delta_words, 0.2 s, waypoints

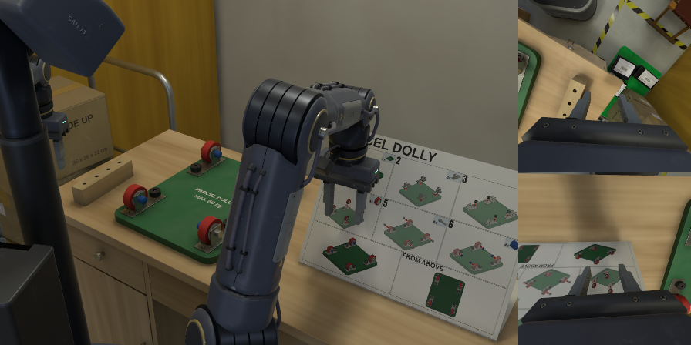R 152 661 990, 0 100 0, -86 0 51, 50. L -498 689 1259, 0 100 0, -99 0 17, 50. Base. Camera 1550, -1 50 87, 100 2 0

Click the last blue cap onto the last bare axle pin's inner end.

R right 4 down 4 near 2 tipaway 0 L right 0 B500500500
